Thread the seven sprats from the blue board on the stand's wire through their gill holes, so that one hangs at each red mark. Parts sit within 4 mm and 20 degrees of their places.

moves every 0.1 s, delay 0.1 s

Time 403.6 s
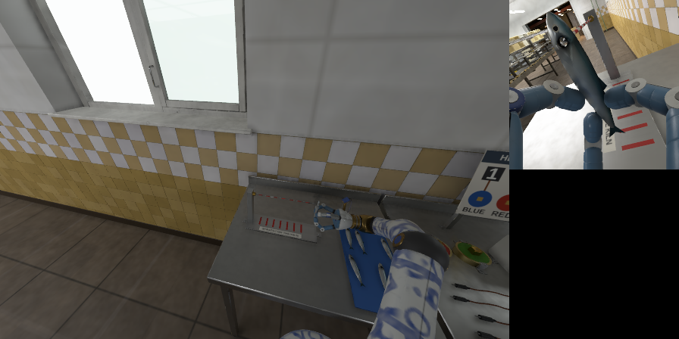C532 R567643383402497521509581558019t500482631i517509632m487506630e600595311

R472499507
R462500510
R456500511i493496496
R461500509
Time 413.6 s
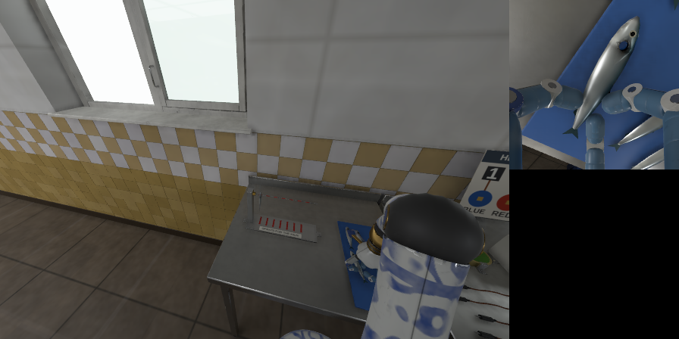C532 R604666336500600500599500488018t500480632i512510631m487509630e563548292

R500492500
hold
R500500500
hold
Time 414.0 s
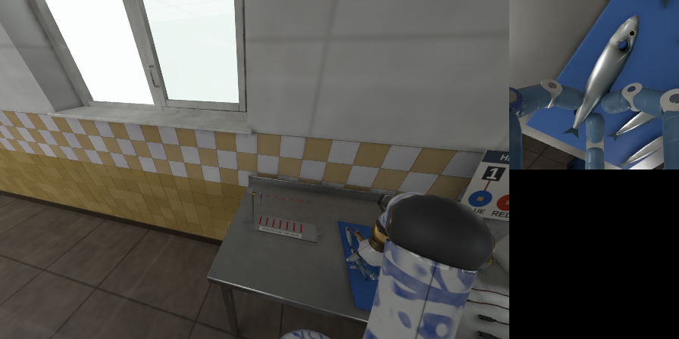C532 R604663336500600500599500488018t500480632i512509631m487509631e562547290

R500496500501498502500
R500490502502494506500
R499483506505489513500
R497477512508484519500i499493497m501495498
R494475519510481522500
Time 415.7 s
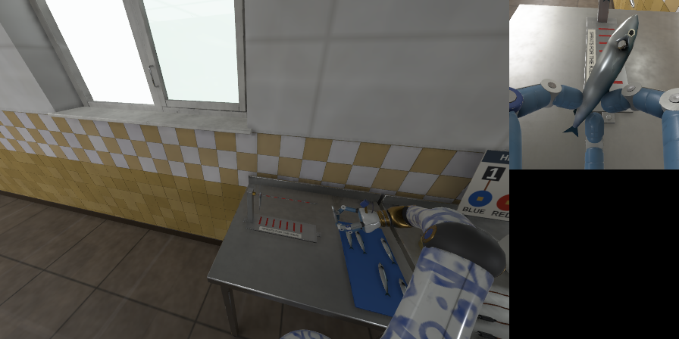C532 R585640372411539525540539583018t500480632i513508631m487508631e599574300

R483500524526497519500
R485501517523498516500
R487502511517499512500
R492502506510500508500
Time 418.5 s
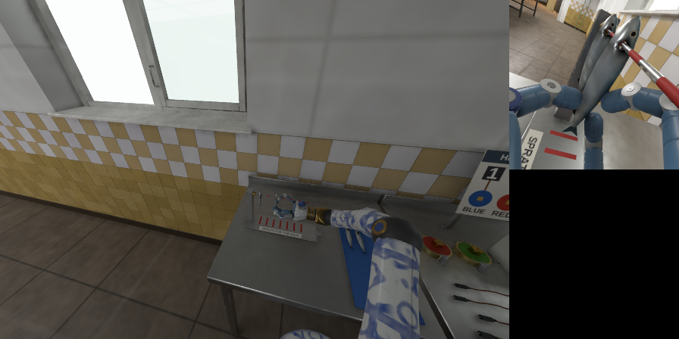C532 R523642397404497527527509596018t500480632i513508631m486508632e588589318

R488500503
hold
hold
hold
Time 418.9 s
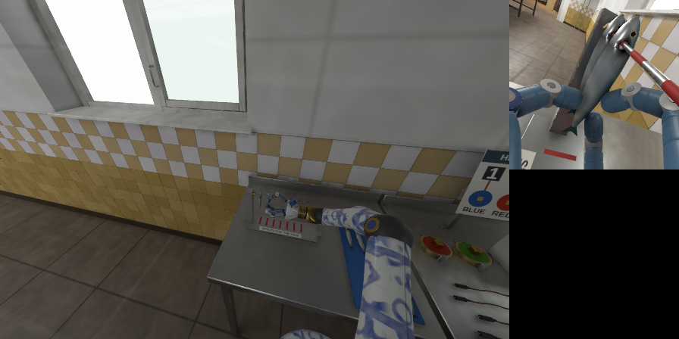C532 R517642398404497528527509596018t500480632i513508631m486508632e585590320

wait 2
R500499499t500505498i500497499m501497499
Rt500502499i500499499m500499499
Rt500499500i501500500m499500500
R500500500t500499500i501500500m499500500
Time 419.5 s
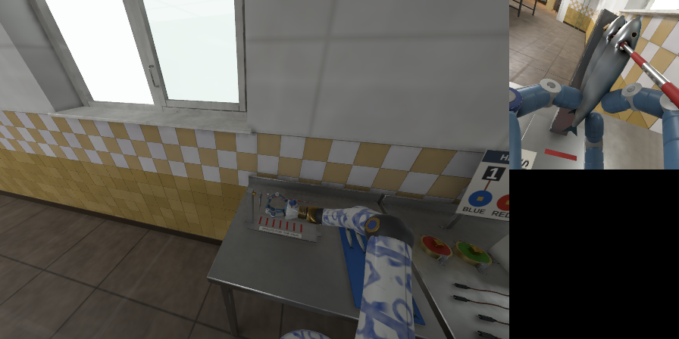C532 R517642398404497528527509596019t500479632i513509631m486508632e585589320

Rt500498499i502501500m498501500
Rt500498499i503501500m497501500
Rt500494500i508504500m493504500
Rt500494501i509504501m492504501
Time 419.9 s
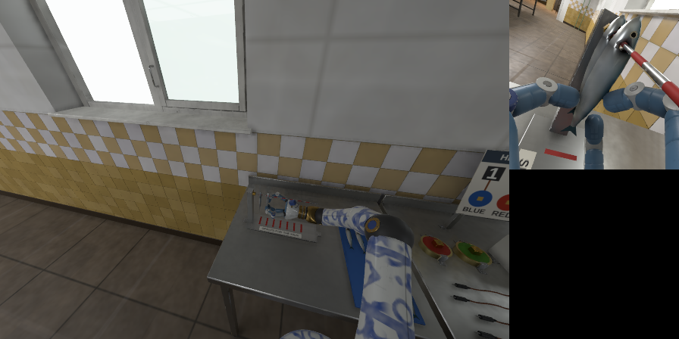C532 R517642398404497528527509596025t500476631i515510631m484509632e585589320

Rt500497501
hold
Rt500501500
Rt500501500
R502500499t500499500i502501500m498502500
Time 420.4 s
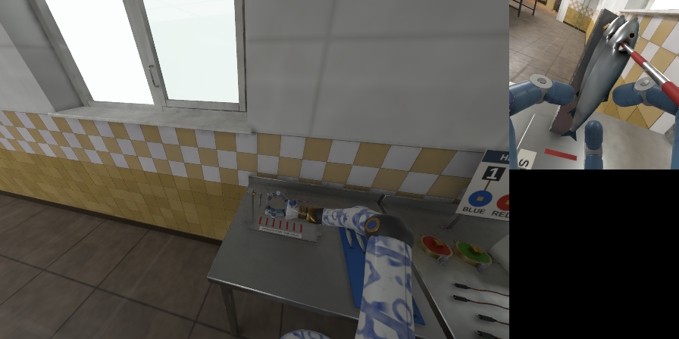C532 R517642398404497528527509596038t500472632i523514632m477513632e585589320

R510500497
R520500495
R532500493
R540500491
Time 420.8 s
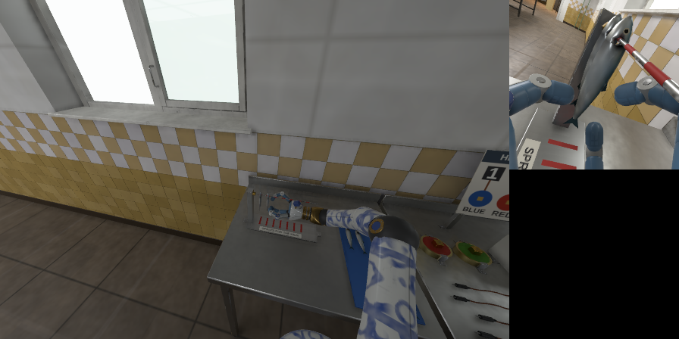C532 R522642397404497528527509596042t500471632i524515632m475515632e587589319

R544500489
R544500489
R544501489
R544501490
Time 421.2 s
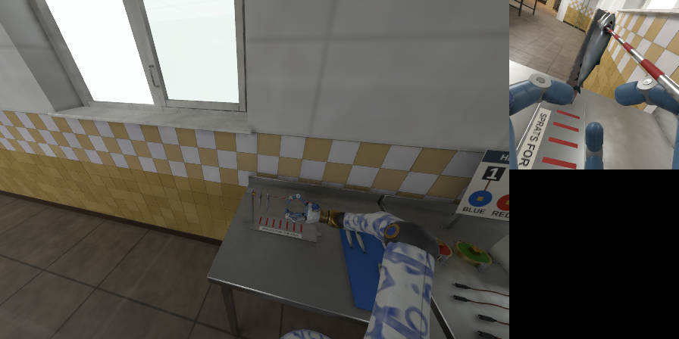C532 R541642392404497528528509596042t500471632i525515632m475515632e594589314

R544500489
R544500489
R548500488495500497500
R552500487490500494500e507497492
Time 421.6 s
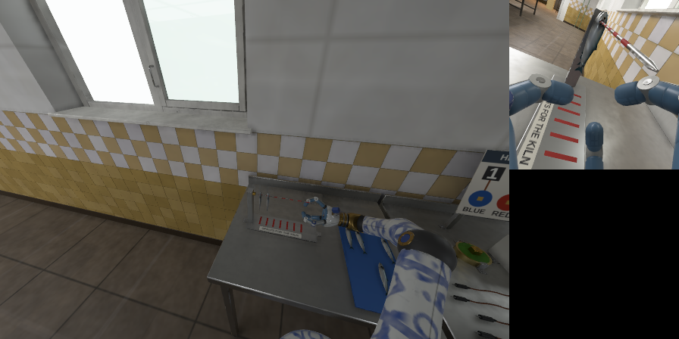C532 R559642388404498528528509596042t500471632i525515632m475515632e601592310

R553499486483501489500
R553498486477502486500
R553498484475504484500
R552499483475505483500
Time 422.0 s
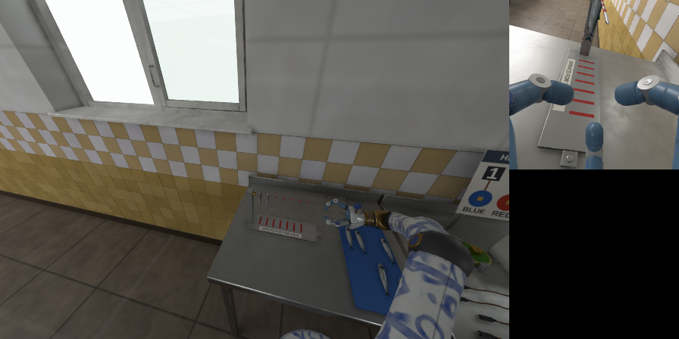C532 R582642382406520528533529590042t500471632i525515632m475515632e603588306

R551499482475507483500
R550500481475508483500
R549502481476510483500
R547503481477512483500
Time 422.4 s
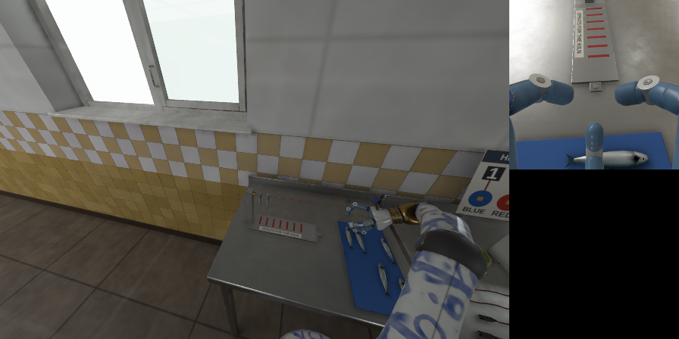C532 R604644373417551524550548572042t500471632i525515632m475515633e603584303

R545504481478513482500
R544505481479514481500
R542507482481515481500
R540509482482516481500
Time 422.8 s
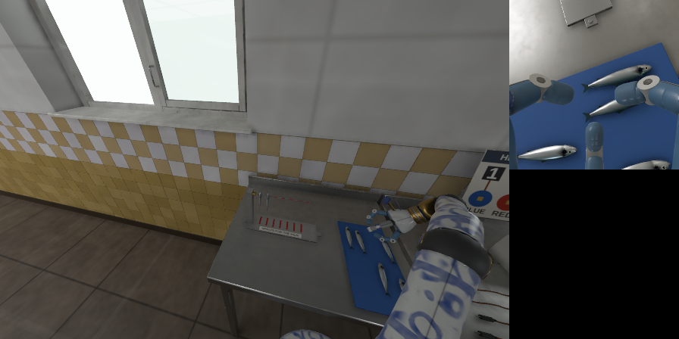C532 R624646365437576518574551544042t500471632i525515632m475515633e602581302

R536511483483517480500
R533513485484518480500
R528515487486519479500
R524517489488520479500
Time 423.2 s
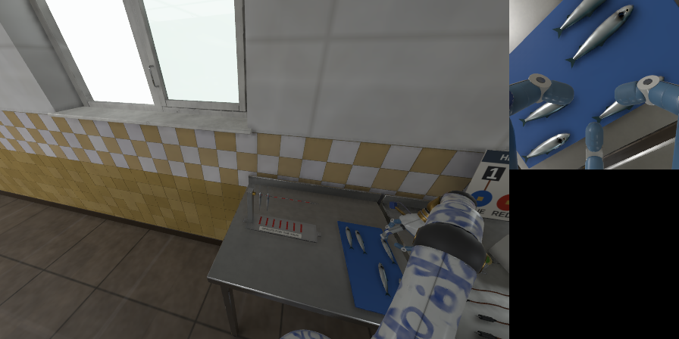C532 R639652358463592510593535512042t500471632i525515632m475515632e599578303

R516518492489520479500
R511518495491518480500
R505516498494514483500
R502512500496510488500
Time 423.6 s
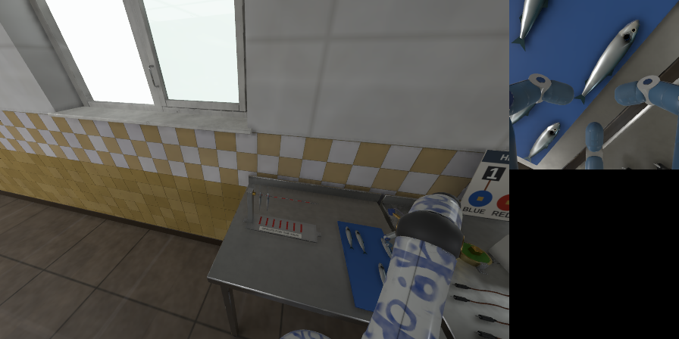C532 R646660354492600502598509483042t500471632i525515632m475515632e589573307

R500507501
R500503501499502497500
R499501500500500499500
R499500500
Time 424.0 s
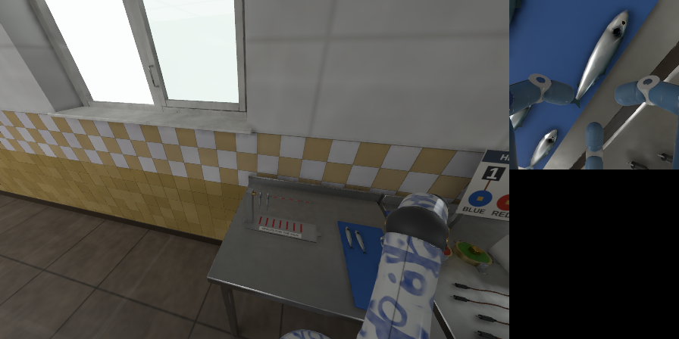C532 R647662354500600500597500476042t500471632i525515632m475515632e585572309

hold
R500502500
R500512501
R500522503500501500500
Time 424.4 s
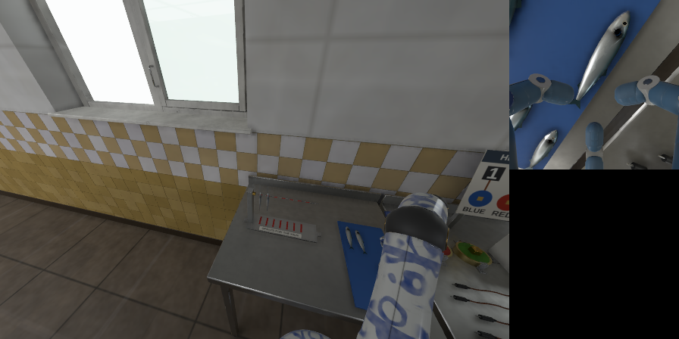C532 R647663354500600500597500476042t500471632i525515632m475515632e585572309

R500523503
R500518501
R500513500
R500509500
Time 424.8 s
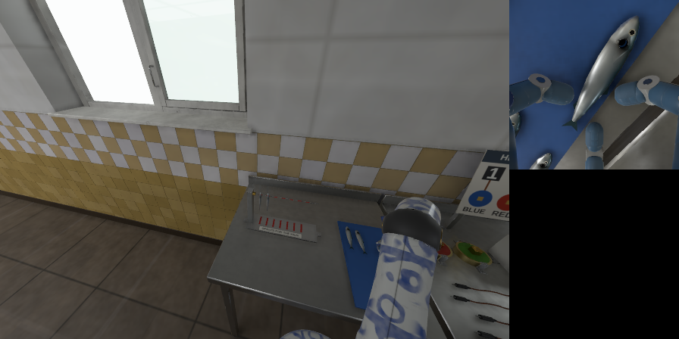C532 R647672355500600500597500475042t500471632i525515632m475515632e586576311

hold
hold
Rt500503501i498499501m501499501
Rt500506501i497498501m503498501
Ri496497500
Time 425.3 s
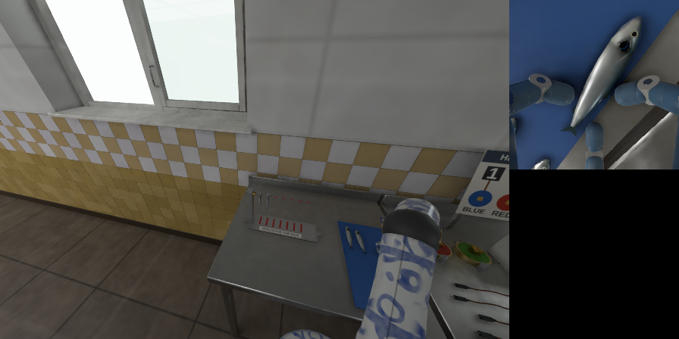C532 R647673355500600500597500475041t500472633i524515632m475515632e586576312

Rt500504500i496497500m504497500
Rt500503500i496497500m504497500
Ri496498500m504497500
Rt500503500i496498500m504497500
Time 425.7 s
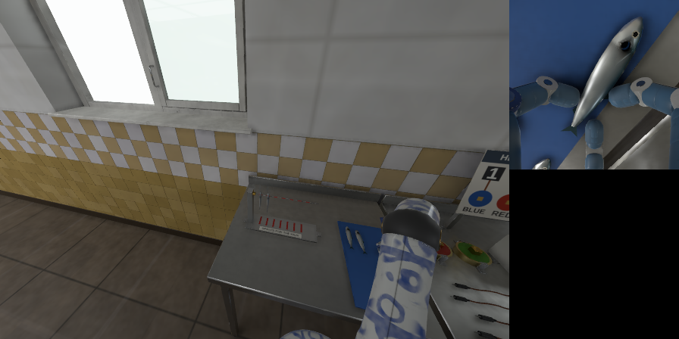C532 R647673355500600500597500476031t500477633i520511632m479512632e586576312

Rt500503500i496498500m504498500
Rt500503500i496498500m504498500
Rt500499500i498499500m504498500
Ri501500500m501499500
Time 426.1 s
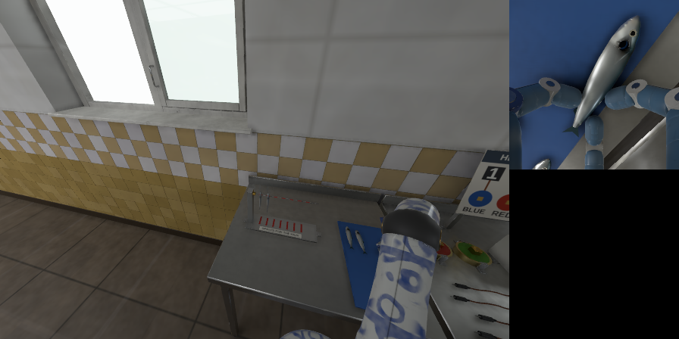C532 R647673355500600500597500476024t500479633i517510633m483510632e586576312

Rt500501499i498498499m501499499
Rt500504498i495497497m503498498
R500502500t500506497i493496496m505497496
R500501500m505497497
R500497500t500506498i496496498m504497498
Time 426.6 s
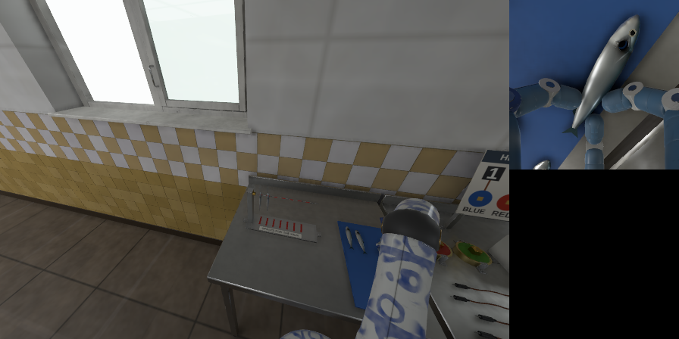C532 R647673355500600500597500476019t500479631i513509631m486509630e586576312

R501492500
R500486500m502497499
R500481499i498495498m502496499
R500479500
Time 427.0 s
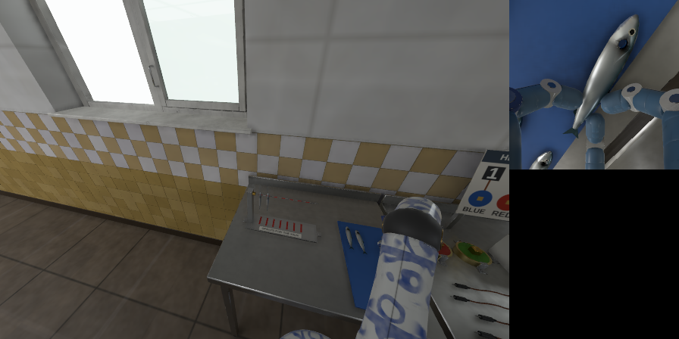C532 R647669355500600500597500475018t500480632i512509631m487509630e586575311

R500481500e495494499
R500488500
hold
hold
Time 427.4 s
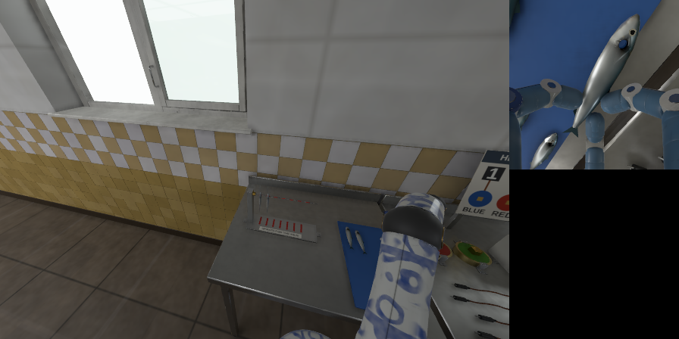C532 R647663355500600500597500476018t500480632i512509631m487508631e584573310

hold
R497492501501496504500i499494497m501496498
R494483502503490509500
R485475506506484516500
R474473511509480521500
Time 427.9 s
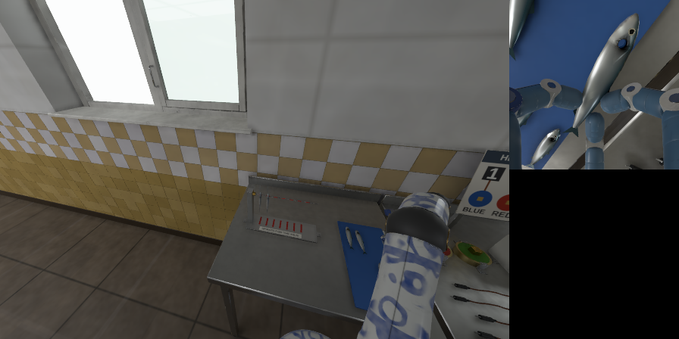C532 R646660355494600502598506482018t500480632i512508631m487508631e586572309

R466476514512478523500
R463480515514478523500
R462484516516479523500
R461487517518480523500i499494498m500496499
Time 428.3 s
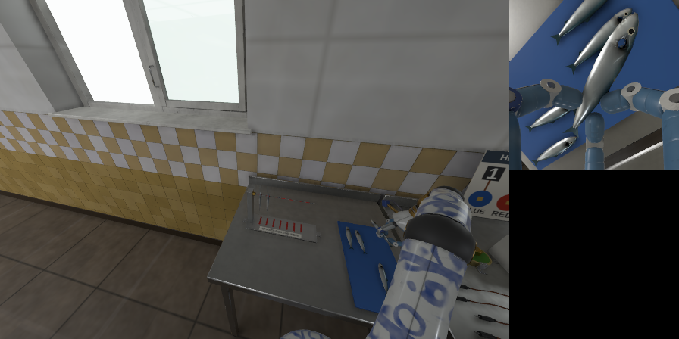C532 R632650361463592510593535514018t500480632i512508631m487508631e593573304

R459489517520481522500
R459490517522482522500
R458491517523484521500
R459493517524485521500
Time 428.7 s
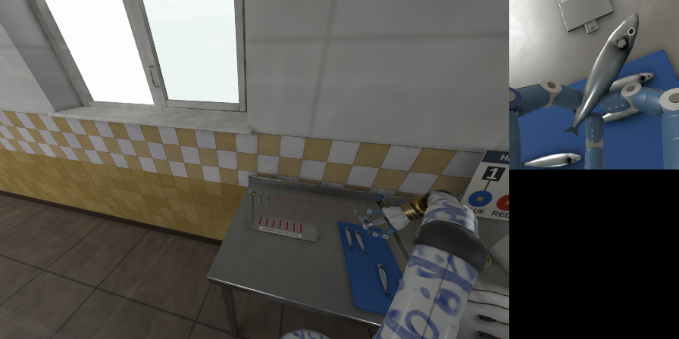C532 R614644368434573519570551549018t500480632i512508631m487508631e598577303

R458495517526487520500
R457496518527489520500
R457496517527491520500
R457497517528492519500
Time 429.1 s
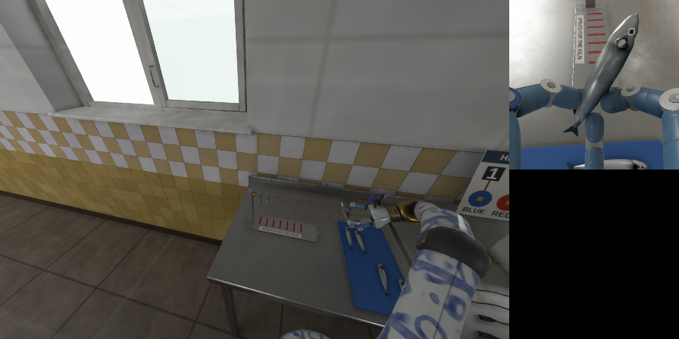C532 R596641376413543525544544578018t500480632i512508631m487508631e602582303

R461499515528494519500
R467501513527497518500
R476501509521499514500
R483501506514500509500
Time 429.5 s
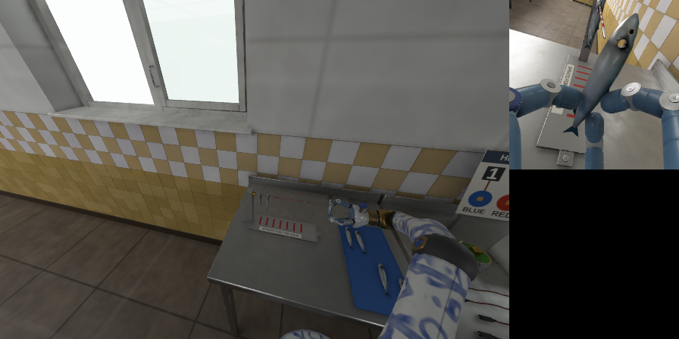C532 R580639382404509527528519594018t500480632i512508631m487508631e605590305

R491501502507500505500
hold
R500500500
hold
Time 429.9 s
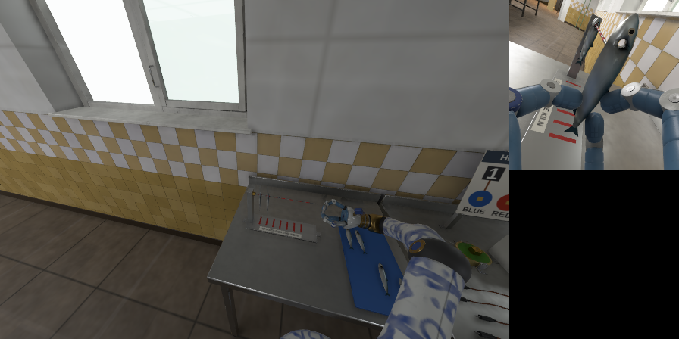C532 R576639384404497527527509596018t500480632i512508631m487508631e606595306

hold
hold
R496505501
R492510502
R489509503e495502506
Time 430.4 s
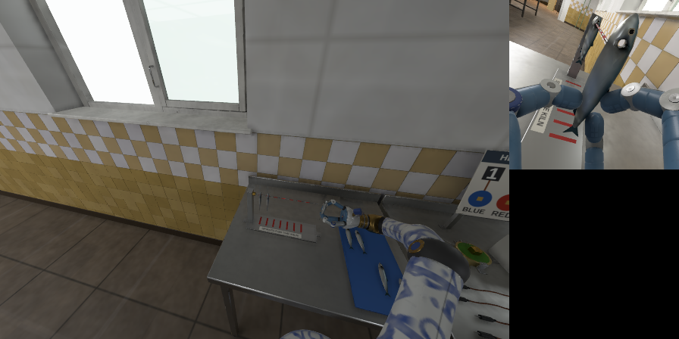C532 R575640384404497527527509596018t500480632i512508631m487508631e606595306

R489504503
R489500503
R488499503
R485499503
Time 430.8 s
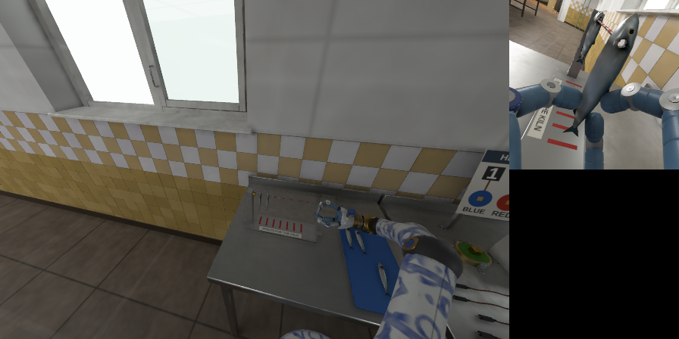C532 R570642385404497527527509596018t500480632i512508631m487508631e604595308

R482500504
R479500505t500506497i500495499m500496499
R474500506
R465499508
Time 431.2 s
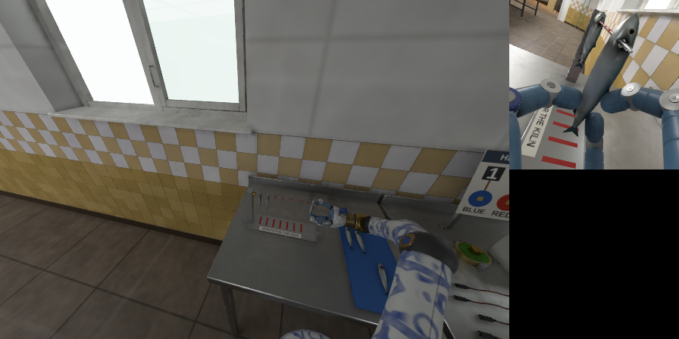C532 R562642387404497527527509596018t500480632i512508631m487508631e602593309

R457500510
R453500512
R452500512
R452500511
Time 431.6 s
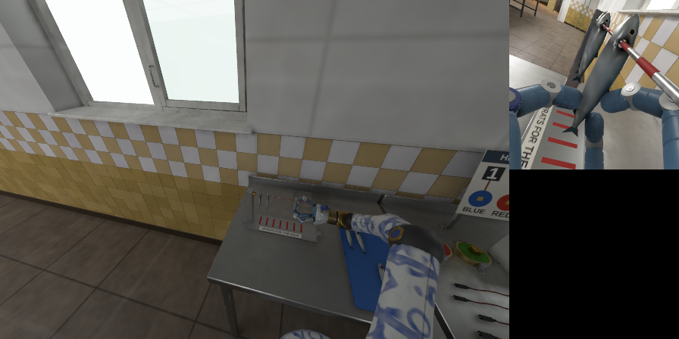C532 R544642392404497527527509596018t500480632i513508631m487508631e597590313

R454499511
R464499509
R475500506
R488500503
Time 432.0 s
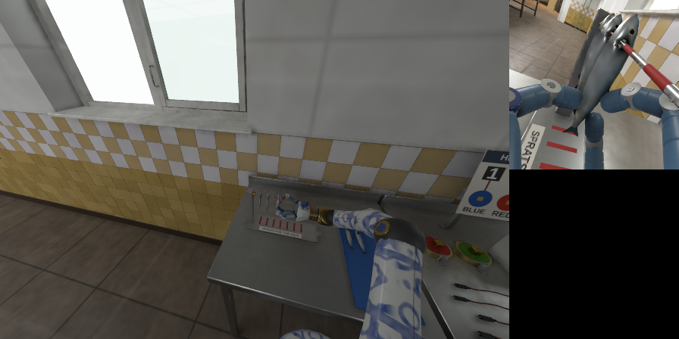C532 R527642396404497527527509596018t500480632i513508631m487508631e590590317

hold
R500499499
hold
hold
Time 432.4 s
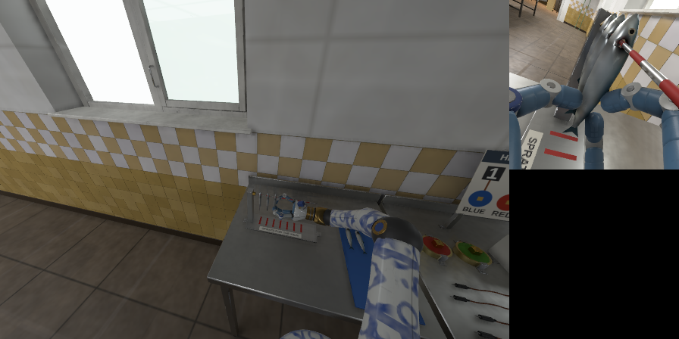C532 R525642396404497527527509596018t500480632i513508631m487508631e589589318

hold
R501501499t500504498i499496499m500497499
Rt500502499i500499499m500499499
Rt500499500i501500500m499500500
Rt500499500i502501500m499501500
Rt500498500i502501500m498501500
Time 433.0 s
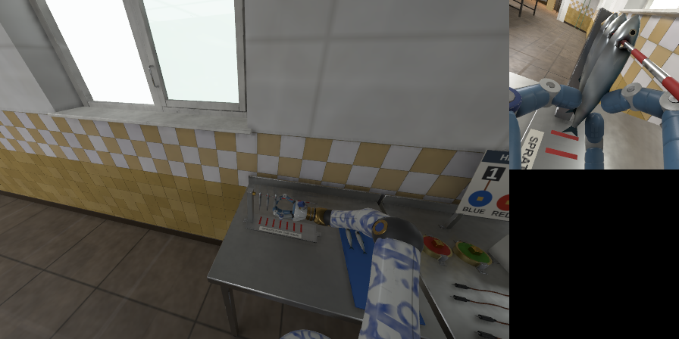C532 R525642396404497527527509596019t500479632i513509631m487508631e589589318

Rt500498500i503501500m497501500
Rt500494500i507503500m493503500
Rt500494500i509504501m492504501
Rt500497500
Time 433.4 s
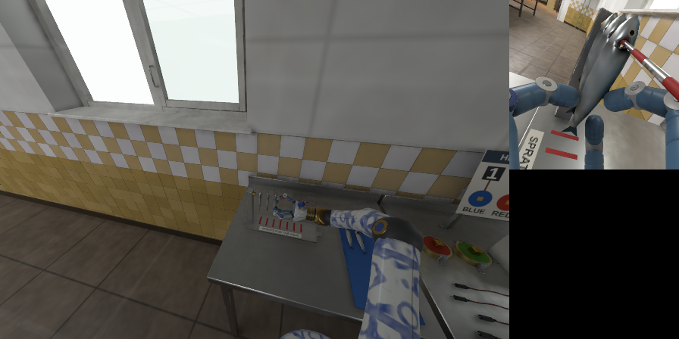C532 R525642396404497527527509596027t500475632i516510631m483510631e589589318

Rt500501500
Rt500501500
hold
R502500500t500498500i502501500m498501500
